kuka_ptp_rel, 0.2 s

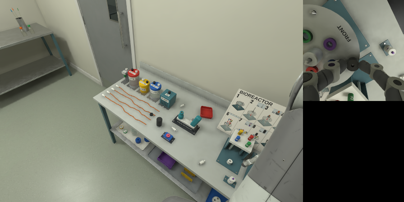R joints 8 26 -34 119 10 48 172, 428 -278 174, 0 1 -100, -49 87 0, 21, tips 0 -25 176, 30 125 157, 0 20 178, -30 125 157. Torso joints 786. Base. Camera 17 178 877, 67 20 -71, 28 -96 0

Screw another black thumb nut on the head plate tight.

PTP_REL {A1 -2.10, A2 0.58, A3 -2.49, A4 0.13, A5 1.82, A6 0.04, A7 0.72}
GRIP(6.3)
SET_middle({middle_x 0.0, middle_y -1.2, middle_z -0.6})
